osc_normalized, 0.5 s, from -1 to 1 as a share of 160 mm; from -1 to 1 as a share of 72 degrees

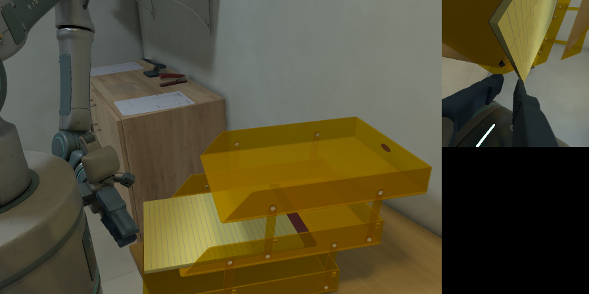R 238 0 111, 18 -91 -37, 8 -36 93, 24. Camera 143 -607 546, 40 82 -42, 89 -46 -4

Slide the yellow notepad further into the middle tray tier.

[0.361, -0.131, -0.006, 0.016, 0.007, 0.142, 0.48]
